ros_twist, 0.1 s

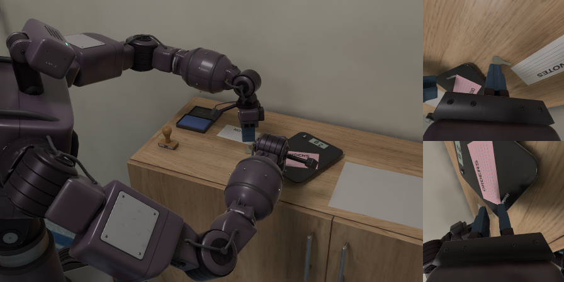R 755 38 68, 41 61 -68, -36 -57 -74, 20. L 721 185 55, -5 -17 -98, 27 95 -18, 0. Camera 232 -1045 940, 24 79 -56, 95 -32 -5

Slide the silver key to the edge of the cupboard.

right_twist: {linear: {x: -0.032, y: -0.009, z: -0.001}, angular: {x: 0.08, y: -0.02, z: -0.01}}
right_gripper: {position: 0.036}
left_twist: {linear: {x: 0.000, y: 0.002, z: -0.023}, angular: {x: 0.00, y: 0.00, z: 0.00}}
left_gripper: {position: 0.000}
